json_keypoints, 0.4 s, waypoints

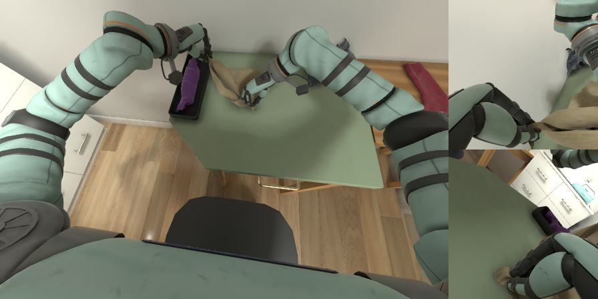R 531 -25 774, -2 5 -100, -22 97 5, 0, tips 13 31 105, 18 42 105, 4 45 104. L 578 115 903, 36 -26 -90, -73 52 -44, 0, tips 13 -32 106, 17 -43 106, 3 -40 106. Base. Camera 207 10 1203, 33 8 -94, 13 -99 -4
{"right": {"points": [533.7, -31.3, 893.4, 533.6, -35.1, 773.1, 529.1, -15.5, 774.1], "thumb": [13.2, 30.6, 105.0], "index": [17.8, 42.0, 105.3], "middle": [3.7, 44.6, 104.5]}, "left": {"points": [535.5, 145.7, 1010.8, 571.0, 120.0, 898.6, 585.6, 109.6, 907.4], "thumb": [13.2, -31.8, 105.5], "index": [17.0, -42.9, 105.7], "middle": [3.0, -39.5, 105.7]}, "base": [0.0, 0.0, 0.000]}

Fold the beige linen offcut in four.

{"right": {"points": [534.5, -32.4, 903.7, 534.2, -36.3, 783.4, 529.7, -16.8, 784.4], "thumb": [13.9, 45.8, 99.5], "index": [17.0, 33.9, 101.9], "middle": [3.2, 42.1, 103.7]}, "left": {"points": [536.2, 145.7, 1010.5, 571.5, 120.1, 898.3, 586.3, 109.7, 907.1], "thumb": [13.9, -49.4, 99.1], "index": [16.5, -32.7, 102.0], "middle": [3.9, -34.1, 102.8]}, "base": [0.0, 0.2, 0.000]}
